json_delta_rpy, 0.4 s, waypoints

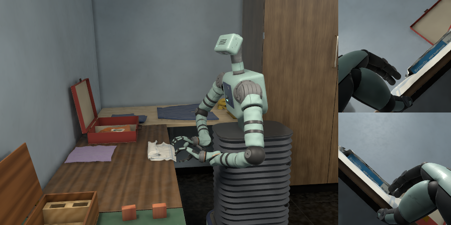R 419 -60 -5, 84 19 -51, 50 12 86, 31, tips 13 17 104, 18 61 105, 3 61 105. L 415 119 -1, 85 -19 -50, -49 11 -87, 31, tips 13 -17 105, 17 -62 106, 4 -61 105. Base. Camera 536 1691 625, -5 -97 -23, -100 6 -3

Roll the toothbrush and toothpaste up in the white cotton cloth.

{"right": {"position": {"x": 26.3, "y": 0.3, "z": 0.9}, "rotation": {"roll": 0.2, "pitch": -0.4, "yaw": 0.0}, "thumb": {"thumb_x": 0.1, "thumb_y": -0.2, "thumb_z": 0.0}, "index": {"index_x": -0.1, "index_y": -0.6, "index_z": 0.0}}, "left": {"position": {"x": 26.3, "y": 0.9, "z": 1.7}, "rotation": {"roll": 0.0, "pitch": 0.0, "yaw": -0.4}, "grip": 0.40, "thumb": {"thumb_x": 0.1, "thumb_y": 0.2, "thumb_z": 0.0}, "middle": {"middle_x": 0.0, "middle_y": -0.6, "middle_z": 0.0}}, "base": {"forward": -0.1, "left": 0.0, "turn_left": 0.0}}
